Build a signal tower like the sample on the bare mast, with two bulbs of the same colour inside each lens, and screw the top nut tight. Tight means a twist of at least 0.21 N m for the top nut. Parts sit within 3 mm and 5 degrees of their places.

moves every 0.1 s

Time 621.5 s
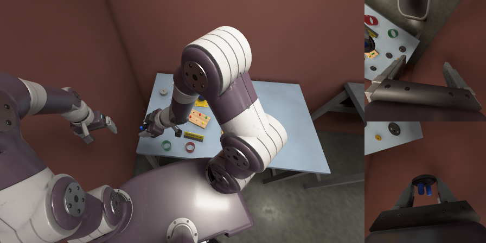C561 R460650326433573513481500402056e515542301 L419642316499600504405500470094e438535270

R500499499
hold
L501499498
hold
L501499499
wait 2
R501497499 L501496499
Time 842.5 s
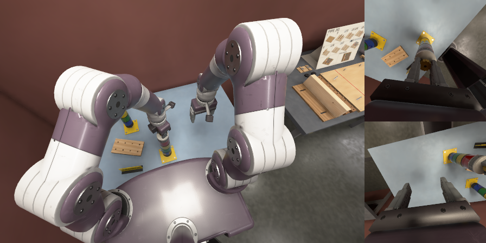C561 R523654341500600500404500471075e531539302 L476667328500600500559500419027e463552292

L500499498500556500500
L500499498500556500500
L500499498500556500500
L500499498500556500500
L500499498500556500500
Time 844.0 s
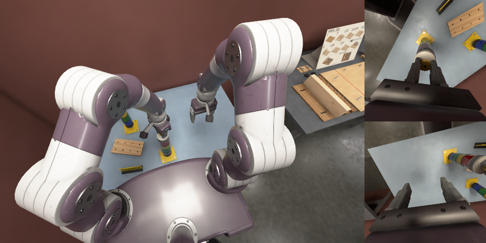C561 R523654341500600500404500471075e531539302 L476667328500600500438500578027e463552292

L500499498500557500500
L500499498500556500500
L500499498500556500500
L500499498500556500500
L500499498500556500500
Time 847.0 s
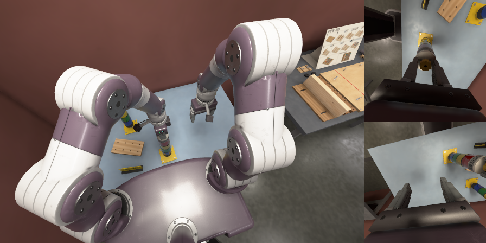C561 R523654341500600500404500471075e531539302 L476667328500600500462500592037e463552292

L499499498500444500500
L499499499500444500500
L500499499500444500500
L500499499500444500500
L500499499500443500500
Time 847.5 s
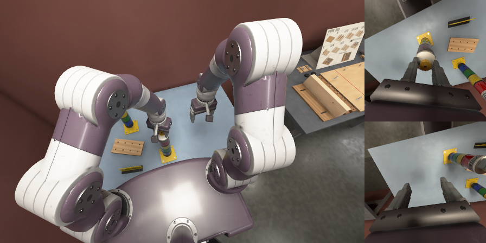C561 R523654341500600500404500471075e531539302 L476667328500600500401500515037e463552292

L499500499500444499500
L499500499500444499500
L500499498500444500500
L500499498500444500500
L500499499500444500500
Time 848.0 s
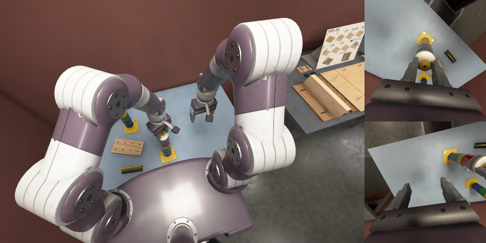C561 R523654341500600500404500471075e531539302 L476667328500600500437500422037e463552292

L500499499500443500500
L500499499500443500500
L499499499500444500500
L499499499500444500500
L500500499500444500500
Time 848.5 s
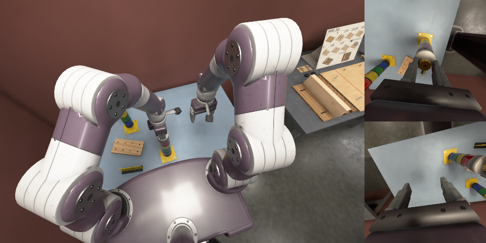C561 R523654341500600500404500471075e531539302 L476667328500600500535500406037e463552292

L500500499500444500500
L500499499500448500500
L500499498500467500500
L499499498501488501500
hold
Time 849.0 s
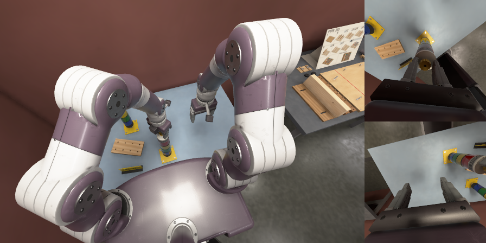C561 R523654341500600500404500471075e531539302 L476667328500600500582500443037e463552292

L500499499500500500463
hold
hold
hold
L500499499500504500500
L500499499500523500500
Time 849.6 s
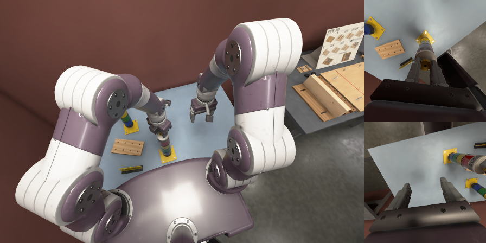C561 R523654341500600500404500471075e531539302 L476667328500600500581500442027e463552292

L500499499500544500500
L500499499500554500500
L500499498500556500500
L500499498500556500500
L501499498500556500500
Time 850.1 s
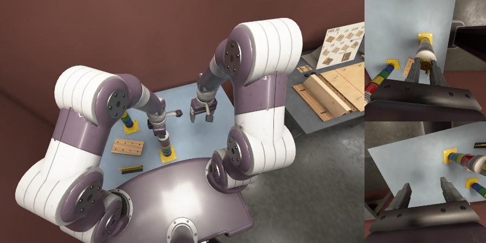C561 R523654341500600500404500471075e531539302 L476667328500600500502500400027e463552292

L501499498500557500500
L501499498500557500500
L500499498500556500500
L500499498500556500500
L500499498500556500500
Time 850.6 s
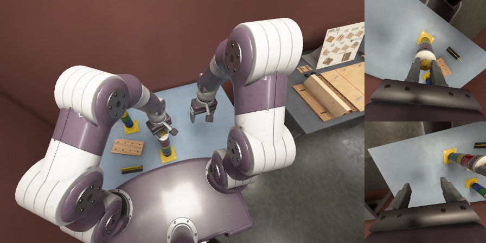C561 R523654341500600500404500471075e531539302 L476667328500600501415500447027e463552292

L500499497500556500500
L500499497500556500500
L500499497500556500500
L500499497500556500500
L500499497500557500500
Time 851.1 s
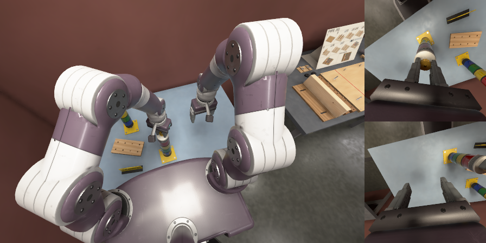C561 R523654341500600500404500471075e531539301 L476667328500600501411500546027e463552291

L500499497500557500500
L499499497500556500500
L499499498500556500500
L499499498500556500500
L499499498500556500500
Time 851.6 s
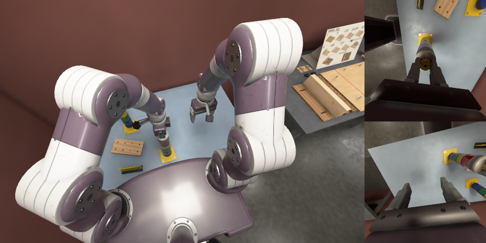C561 R523654341500600500404500471075e531539302 L476667328500600500495500600027e463552292

L499499498500556500500
L499499498500556500500
L499499498501557500500
L499499498501557500500
L499499498500556500500
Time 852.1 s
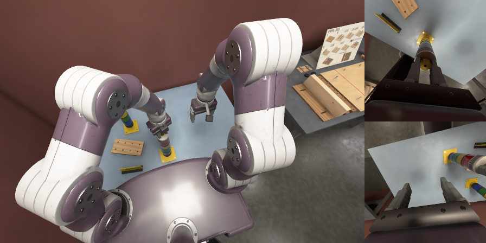C561 R523654341500600500404500471075e531539302 L476667328500600500583500555027e463552292

L499499499500556500500
L500499499500552500500
L500499499500533500500
L500498499500513500500
hold
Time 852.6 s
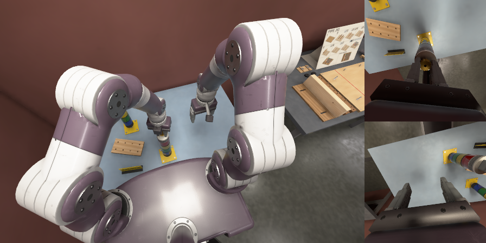C561 R523654341500600500404500471075e531539302 L476667328500600500599500488027e464552292

hold
hold
hold
L500498499500500500510
hold
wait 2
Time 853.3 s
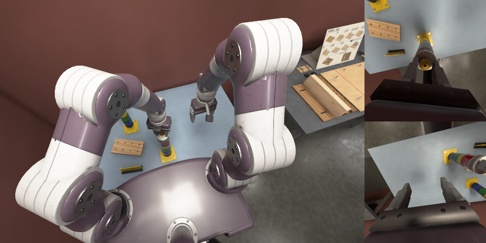C561 R523654341500600500404500471075e531539302 L476667328500600500599500487037e463552292

L499500498500487500500
L499500498500465500500
L500500499500450500500
L500499499500444500500
L500499499500444500500
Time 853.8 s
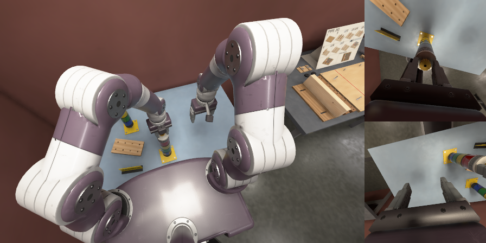C561 R523654341500600500404500471075e531539302 L476667328500600500587500549037e463552292

L499499498500443500500
L499499498500443500500
L500499499500444500500
L500499499500444501500
L500500499500444501500
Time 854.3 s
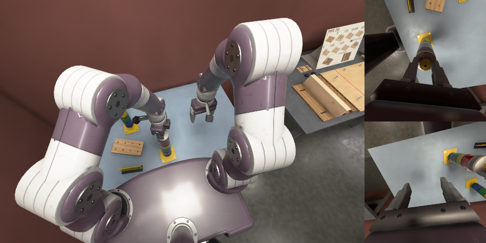C561 R523654341500600500404500471075e531539302 L476667328500600500502500600037e463552292

L500500499500444500500
L500499499500444500500
L499499499500443500500
L499499498500444500500
L499499498500444500500
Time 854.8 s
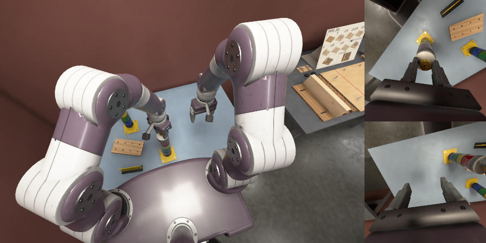C561 R523654341500600500404500471075e531539302 L476667328500600500415500552037e463552292

L500499499500444500500
L500499499500444500500
L500499499500444500500
L500499499500443500500
L500500499501443500500
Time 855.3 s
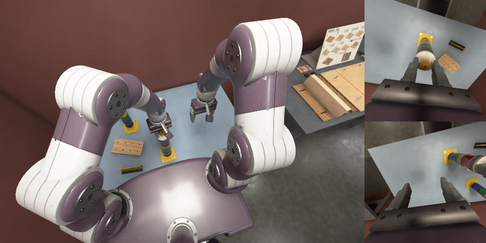C561 R523654341500600500404500471075e531539302 L476667328500600500412499453037e463552292

L499500499501444500500
L499499498500444499500
L500499498500444499500
L500499499500444500500
L500499499500444500500
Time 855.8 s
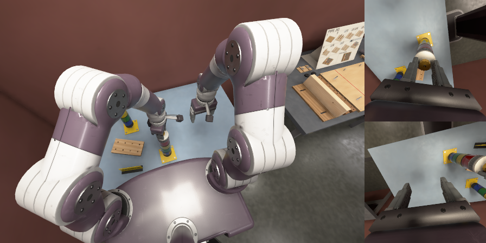C561 R523654341500600500404500471075e531539302 L476667328500600500495500400037e463552292

L500499499500443500500
L499499499500443500500
L499499499500444500500
L500500498500457500500
L500500498500479500500
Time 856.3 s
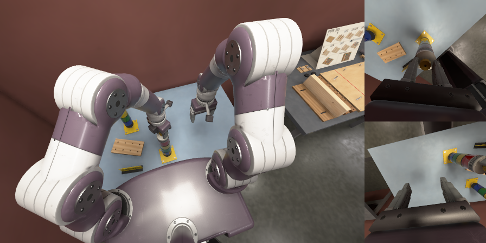C561 R523654341500600500404500471075e531539302 L476667328501600500580500439037e463552292

L500499499500494501500
hold
L500499499500500500463
hold
hold
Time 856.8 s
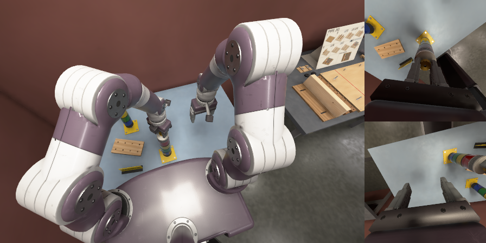C561 R523654341500600500404500471075e531539302 L476667328500600500583500444027e463552292

hold
L500500498500513500500
L500500498500535500500
L500500498500550500500
L500500498500556500500
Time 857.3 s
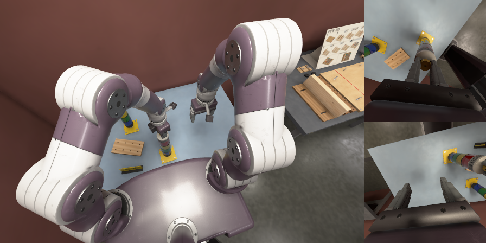C561 R523654341500600500404500471075e531539302 L476667328500600500552500415027e463552292

L500500498500556500500
L500499498500556499500
L500499498500556499500
L500499498500556500500
L500499498501556500500
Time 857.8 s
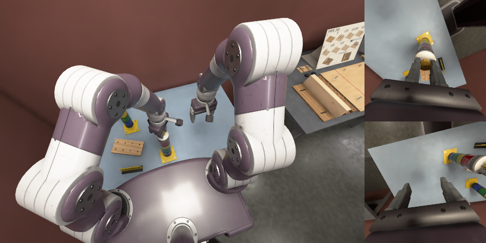C561 R523654341500600500404500471075e531539302 L476667328500600500453500412027e463552292

L500499498500557500500
L500499498500557500500
L500499498500556500500
L500499498500556500500
L500499498500556500500
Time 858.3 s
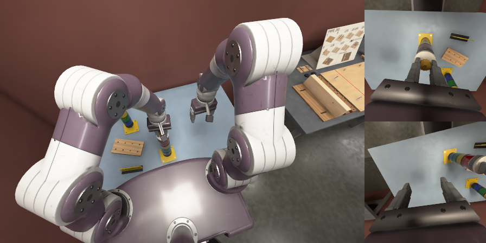C561 R523654341500600500404500471075e531539302 L476667328500600500400500496027e463552292

L500499498500556500500
L500499498500556500500
L500499498500556500500
L500499498500557500500
L500499498500557500500
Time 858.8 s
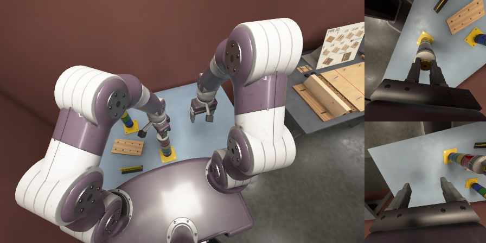C561 R523654341500600500404500471075e531539302 L476667328500600500445500584027e463552292

L500499498500556500500
L500499498500556500500
L500499498500556500500
L500499498500556500500
L500499498500556500500
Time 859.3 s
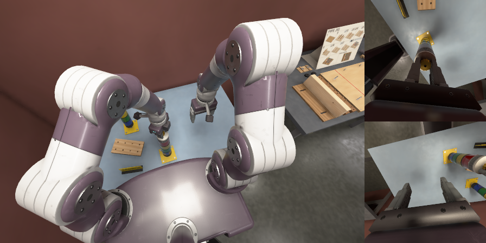C561 R523654341500600500404500471075e531539302 L476667328500600500544500590027e463552292

L500499498500556500500
L500499498500556500500
L500499498500556500500
L500499498500556500500
L500499498500544500500
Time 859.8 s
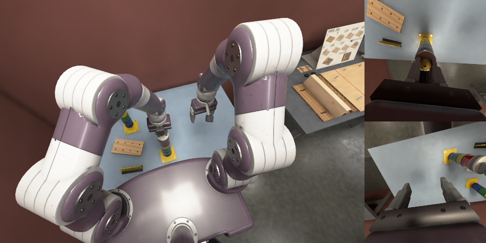C561 R523654341500600500404500471075e531539302 L476667328500600500600500509027e463552292

L500499498500523500500
hold
hold
hold
L500499498500499500510
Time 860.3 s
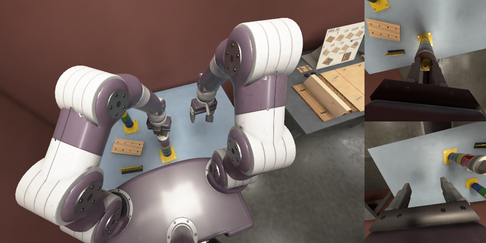C561 R523654341500600500404500471075e531539302 L476667328500600500599500488027e463552292

hold
hold
hold
L499499499500488500500
L499499499500466500500
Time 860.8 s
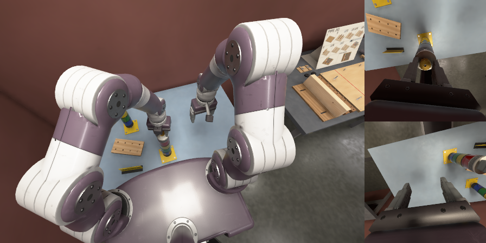C561 R523654341500600500404500471075e531539302 L476667328500600500600500501037e463552292

L500499499500449500500
L500499499500444500500
L500499499500444500500
L499499499500444500500
L499499499500444500500
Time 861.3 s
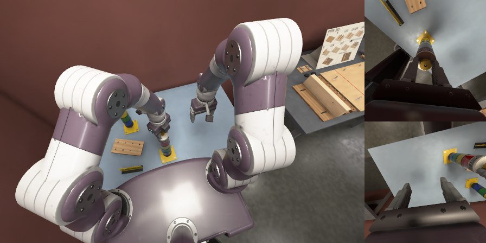C561 R523654341500600500404500471075e531539302 L476667328500600500551500586037e463552292

L500499499500444500500
L500499498500443500500
L500500498500444500500
L500500499500444500500
L500499499500444500500
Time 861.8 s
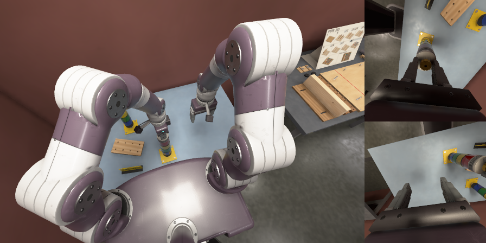C561 R523654341500600500404500471075e531539302 L476667328500600500452500588037e463552292

L499499499500444500500
L499499499500444500500
L500499499500443500500
L500499498500443500500
L500500498500444500500
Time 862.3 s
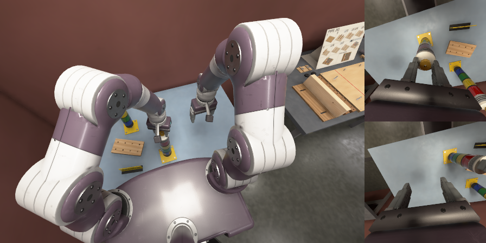C561 R523654341500600500404500471075e531539302 L476667328500600500400500503037e463552292

L499500499500444500500
L499499499500444499500
L500499499500444499500
L500499499500444500500
L500499499500444500500
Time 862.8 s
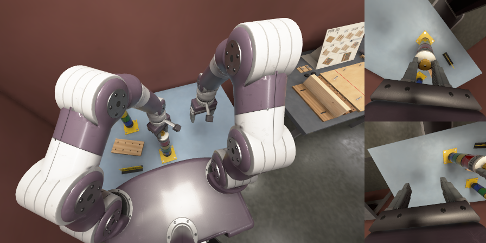C561 R523654341500600500404500471075e531539302 L476667328500600500446500416037e463552292

L500499498500444500500
L500499498500444500500
L499499499500444500500
L499500499500444500500
L500500499500444500500
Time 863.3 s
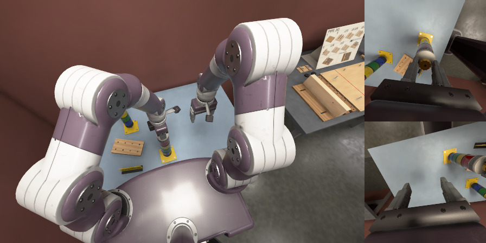C561 R523654341500600500404500471075e531539302 L476667328500600500545500411037e463552292

L500499499500444500500
L500499499500456500500
L499499498500478500500
hold
hold
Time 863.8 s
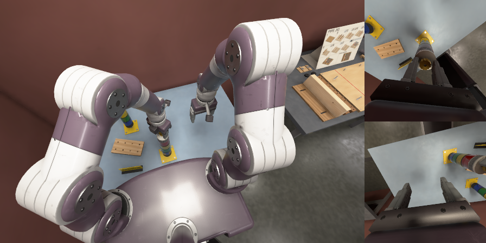C561 R523654341500600500404500471075e531539302 L476667328500600500583500444037e463552292

L500499499501500500463
hold
hold
hold
L500500499500513500500
L500500499500535500500
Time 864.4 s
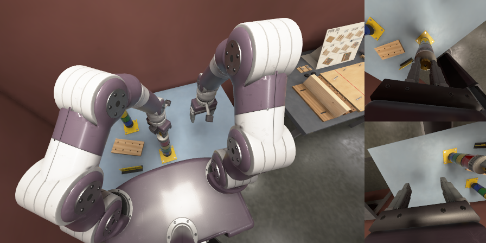C561 R523654341500600500404500471075e531539302 L476667328500600500579500439026e463552292

L500500499500550500500
L500499498500556500500
L500499498500557500500
L500499498500556500500
L500499498501556500500
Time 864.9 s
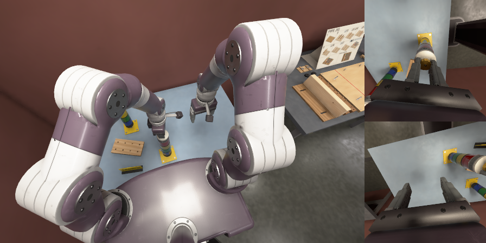C561 R523654341500600500404500471075e531539302 L476667328500600500492500400026e463552292

L500499498501556500500
L500499498500556500500
L500499498500556500500
L500499498500556500500
L500499498500556500500
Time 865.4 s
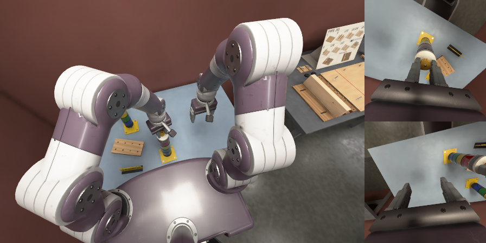C561 R523654341500600500404500471075e531539302 L476667328500600500410500456026e463552292

L500499497500556500500
L500499497500556500500
L500499497500556500500
L500499497500556500500
L500499497500556500500
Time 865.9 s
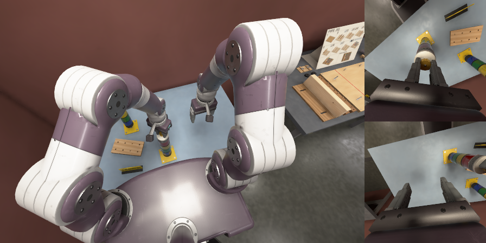C561 R523654341500600500404500471075e531539301 L476667328500600500416500554026e463552291

L500499497500556500500
L499499498500557500500
L499499498500557500500
L499499498500556500500
L499499498500556500500
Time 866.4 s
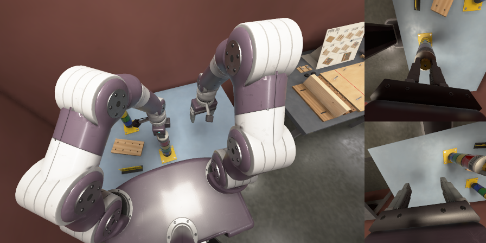C561 R523654341500600500404500471075e531539302 L476667328500600500504500600026e463552292

L499499498500556500500
L499499498500556500500
L499499498500556500500
L499499498500556500500
L499499498500556500500
